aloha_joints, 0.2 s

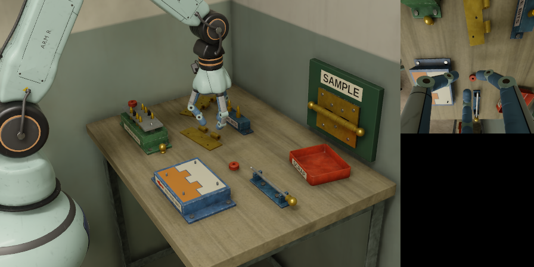R joints 2 17 108 1 47 30, 442 -10 125, 0 1 -100, 85 -53 0, 38, tips 0 -27 146, 24 14 147, -24 13 146. Torso joints 269. Base. Camera -117 -1009 728, 40 78 -49, 87 -49 -6
[0.026, 0.294, 1.892, 0.013, 0.814, 0.528, 0.27, 0.000, -0.027, 0.146, 0.024, 0.014, 0.147, -0.024, 0.013, 0.146, 0.269, 0.000, 0.000, 0.000]

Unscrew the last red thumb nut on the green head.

[-0.086, 0.262, 1.946, -0.009, 0.791, 0.837, 0.27, 0.000, -0.028, 0.147, 0.024, 0.014, 0.147, -0.024, 0.014, 0.146, 0.269, 0.000, 0.000, 0.000]
